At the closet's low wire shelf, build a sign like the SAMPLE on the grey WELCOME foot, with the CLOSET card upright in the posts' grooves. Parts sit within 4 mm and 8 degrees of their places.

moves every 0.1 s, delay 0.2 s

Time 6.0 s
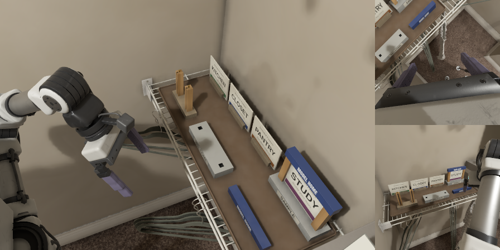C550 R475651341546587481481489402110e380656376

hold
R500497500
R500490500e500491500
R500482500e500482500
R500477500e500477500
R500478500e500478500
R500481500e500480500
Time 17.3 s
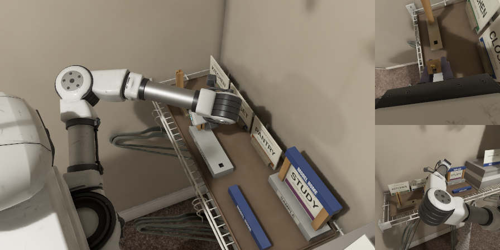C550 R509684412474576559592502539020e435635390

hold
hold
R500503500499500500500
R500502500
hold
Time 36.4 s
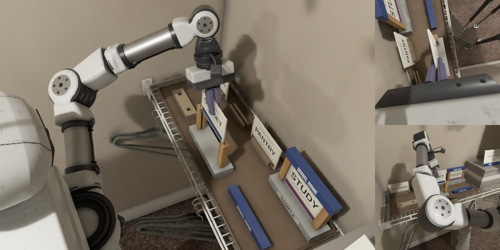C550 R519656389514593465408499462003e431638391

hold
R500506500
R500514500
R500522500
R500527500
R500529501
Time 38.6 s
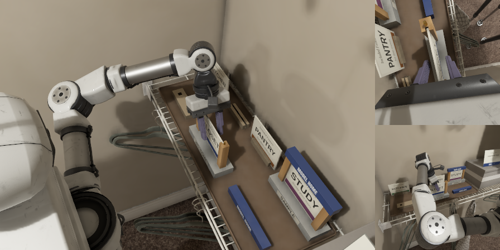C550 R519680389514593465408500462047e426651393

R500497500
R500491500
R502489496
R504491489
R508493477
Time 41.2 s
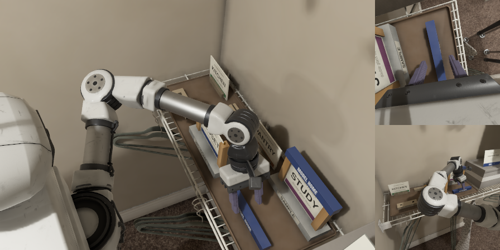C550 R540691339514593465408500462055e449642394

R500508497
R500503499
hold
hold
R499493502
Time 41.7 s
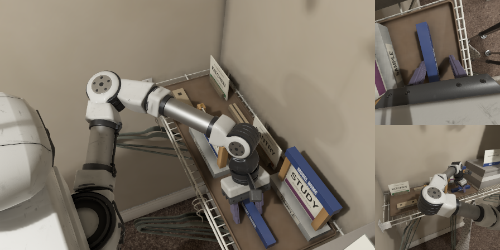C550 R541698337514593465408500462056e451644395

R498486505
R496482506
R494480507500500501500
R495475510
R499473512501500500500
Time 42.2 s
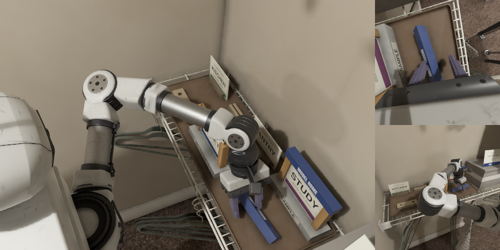C550 R540692338514593465408500462055e449643395

R509483511
R518498508501500500500
R515515499
R506525492501500500500
R500525490
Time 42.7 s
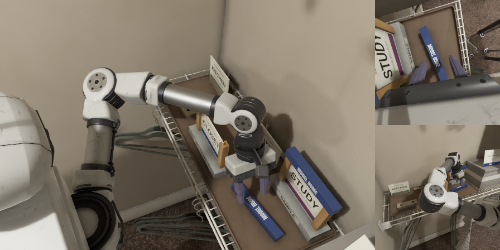C550 R544685343514593466408500462055e450640394

R500521491
R501518492
R501515494e504501500
R501509497
hold
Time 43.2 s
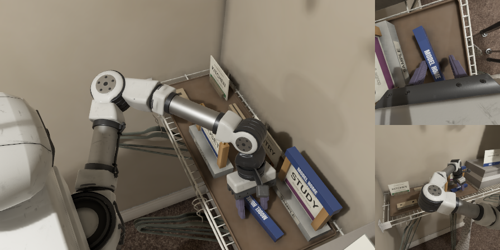C550 R545697339514593467408500462055e454643395

hold
hold
R499494502
R498488504
R497483505
R496480506
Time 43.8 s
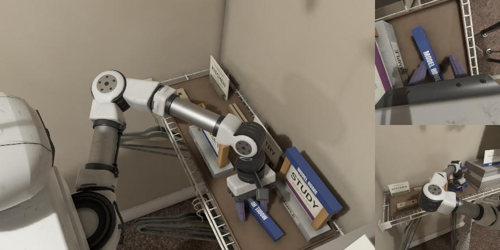C550 R545698339514593467408500462055e454643395

R495475507500498500500e491495498
R495471509500495500500e492503501
R502477514500494500500e498505502
R511488518500493500500
R514505513500494500500
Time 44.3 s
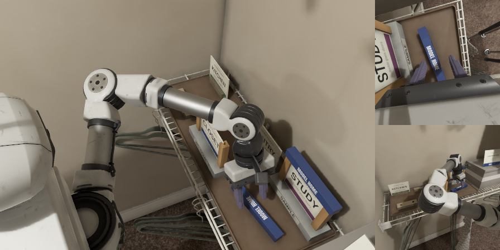C550 R542685342515593468409500458055e450641394

R511518503500494500500
R504524493500494500500
R497524486500495500500
R497521487
R500518491
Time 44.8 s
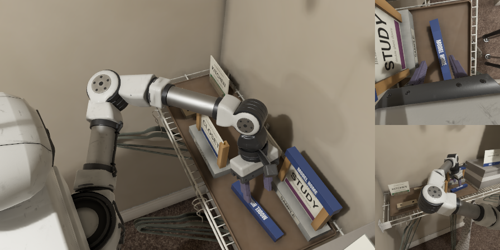C550 R547689346519593470415500448055e452643395

R502515494
R503513495
R502508497
hold
hold
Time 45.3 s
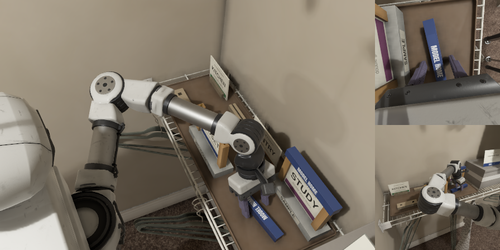C550 R547698341519593470416500446055e453645395

hold
R500500500500499500460
R500500500500499500460
R500500500500500500460
hold
hold
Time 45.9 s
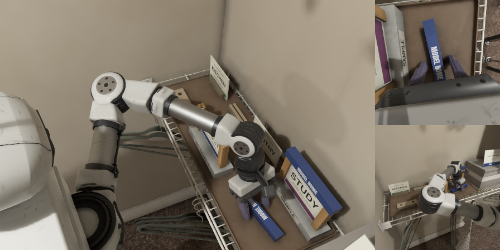C550 R547699341520593470416500446055e454645395

R500500500500500500460
hold
hold
R500497500
R500492500
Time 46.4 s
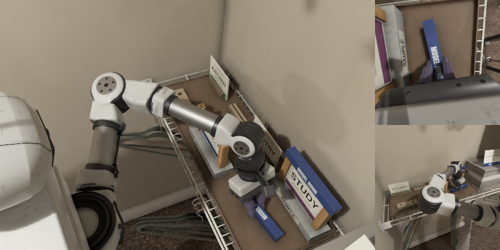C550 R547699341520593470416500446024e454645395

R500485504
R501478512
R502469522500501500500
R505460531500502500500
R501456539500504500500
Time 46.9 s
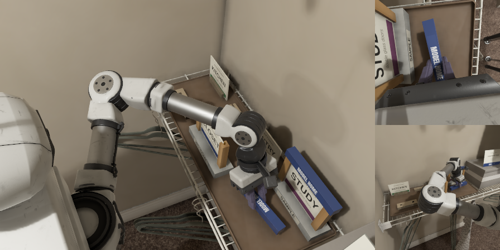C550 R548691344520593470416500446023e453644395

R493458544500506500500
R483463548500506500500
R474469550500505500500e479498498
R467475550500505500500e475499498
R463479548501505501500
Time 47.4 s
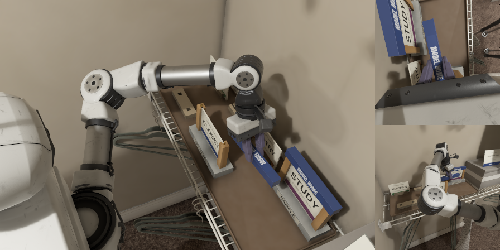C550 R543669367517593468411500454023e449642394

R464484543501505501500
R470490536500504500500
R479495525
R488500514
R495503506
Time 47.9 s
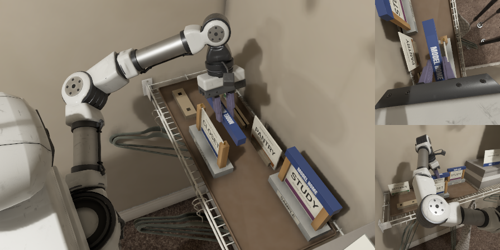C550 R526660390515593466408501461023e437643393

R499504502
hold
R500501500
R500501500
hold
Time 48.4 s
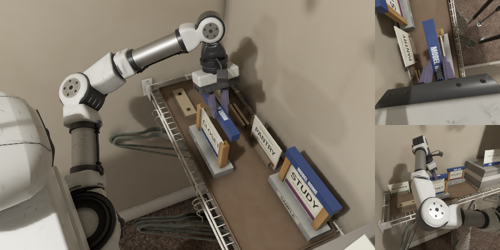C550 R523661392515593466408500461023e435644393

hold
hold
R495500498
R491501496500501501500
R490502496
R491503497499501500500
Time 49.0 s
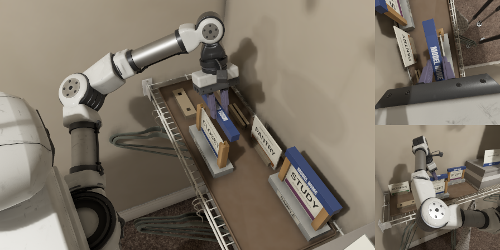C550 R523662392515593466408500461023e434644393

R494504498
R497504499
R499505499
R500506500
R500506500e497500499
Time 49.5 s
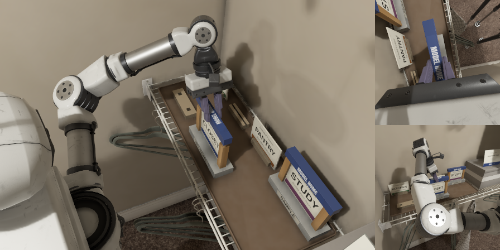C550 R519664390514593466407500462023e430646393

R500506500
R500509500
R500512500
hold
hold
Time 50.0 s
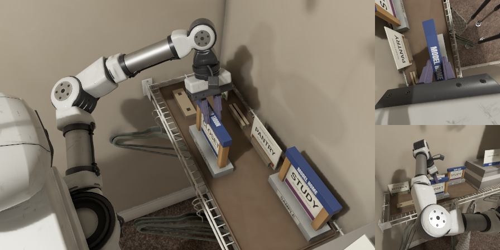C550 R519665390514593466407500462023e429646393

hold
hold
R500510501500500502536
hold
hold
hold
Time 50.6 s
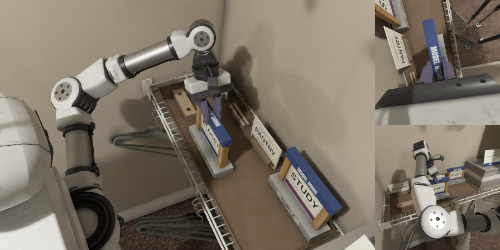C550 R519666390514593465407500462024e429647393

R500500500
hold
R500498500
R500495500
R499488499500499499500
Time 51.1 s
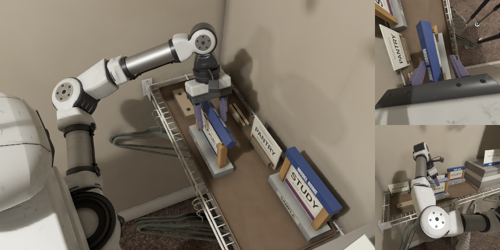C550 R519668390513593465407499462060e429648393

R494478497499494499500
R487472494497489498500
R476473488495482496500
R466479484493477495500
R463486484492476495500e445503475
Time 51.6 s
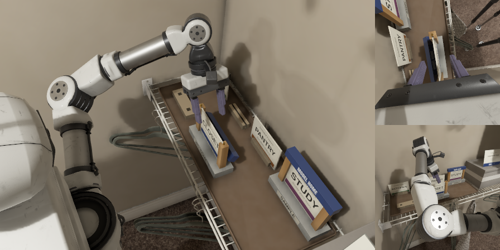C550 R516660389518592465411500454060e426644391

R467492486493479495500e449505473
R476497490496486497500
R485499494498493499500
R493500497
R498500499499499500500
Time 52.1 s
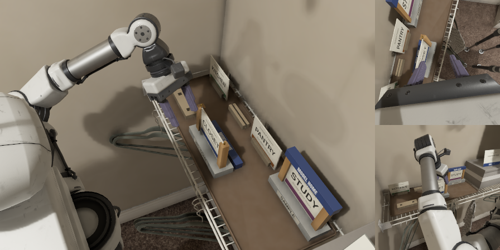C550 R499653381539586466434500425060e401646379

hold
hold
R504502504500501500460
R509504509499502500460
R517508516498505499460
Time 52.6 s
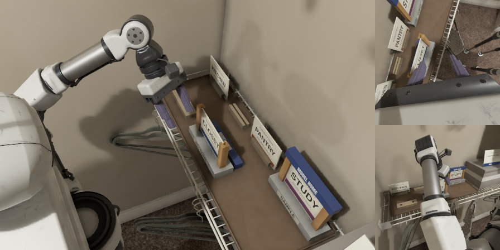C550 R498652381540585466436499423060e399646378

R524511522497509497500
R532516527495512496460
R537520531494514495464
R537525533494515495500e548520525
R534530532494515495500
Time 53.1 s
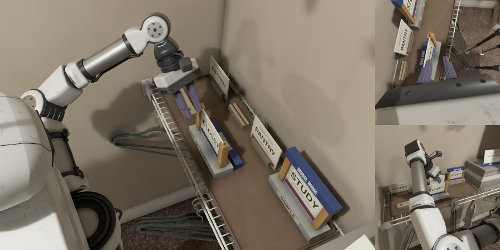C550 R508657390538582457427498432021e411651387

R526537529494515495500
R517543526494515495500
R509543519496512496500e521518506
R503539510498507498500e506507502
R499527504500503499500
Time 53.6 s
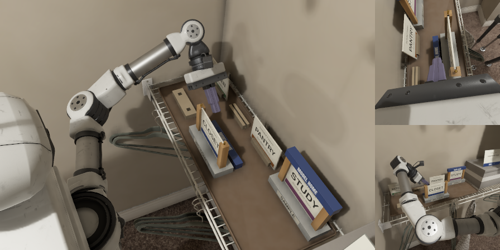C550 R523675406530572437411498455000e435665398

R499517501
R500510501500500500500
R500504500
R500501500
hold
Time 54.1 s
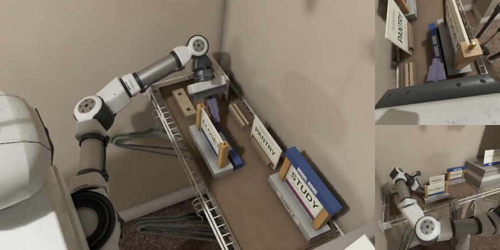C550 R524689409527570434408500462000e436669398

R500501500
hold
R500500500
hold
R500500500
R499503499501500500500
R499507498
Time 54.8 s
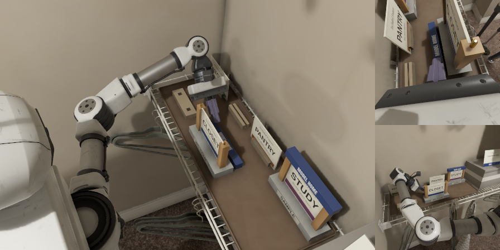C550 R524689409527570434408499462000e436670398

R499509499501500500500
R500509500
R500507500
R500505500
R499503503501500501500
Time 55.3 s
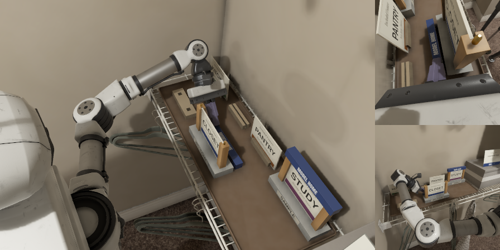C550 R524693408527571435408500462000e435671398

R498503506502500501500
R497504511504500502500
R495504515506500503500
R494504519508500504500
R493504523509500504500
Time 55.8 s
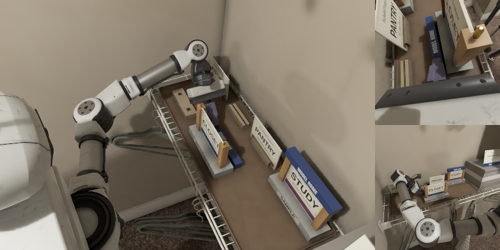C550 R523693410526573437407500462000e435671398

R492504526510500504500
R492504527511499505500e502479498
R492504527511499505500e502473497
R491504527511500505500
R492504526510500504500
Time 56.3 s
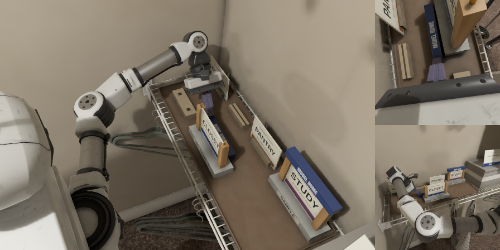C550 R519693422521583449408500462000e437663398

R493504523509500504500
R494504518507500503500
R496503512505500502500
R498500508
R499495503
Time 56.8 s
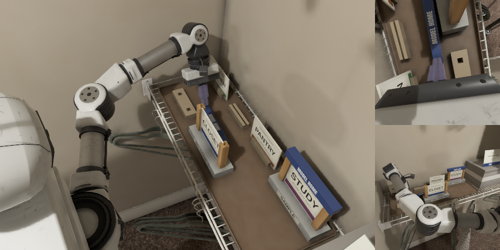C550 R515694433515592463407500462000e439656397

R500490500
R500488499501500500500
R500492500
hold
hold
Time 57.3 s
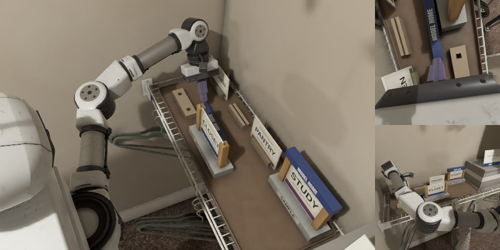C550 R515691435514593466408500462000e440654397

hold
R502501495503500501540
R504502488506501503540
R506503480510502505540
R508504475513502505540
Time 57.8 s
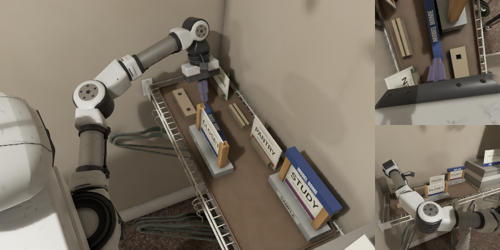C550 R515690434513594468407500462000e439653397

R507504478512502504540
R504503485508502503500
R502503493504501502500
R501502498
R500501500
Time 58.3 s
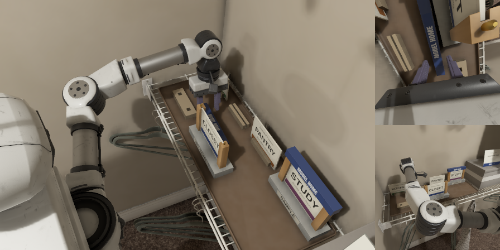C550 R518692424505599486406499466044e435648395

R500501500
hold
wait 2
R500504500
R500508500499500499500
R500510500
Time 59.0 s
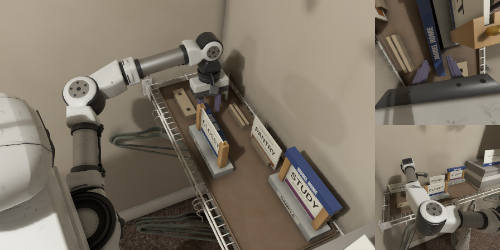C550 R519693424504599486406499466044e435648395

R500509500499500500500
R500505500499500500500
hold
R500500500
hold
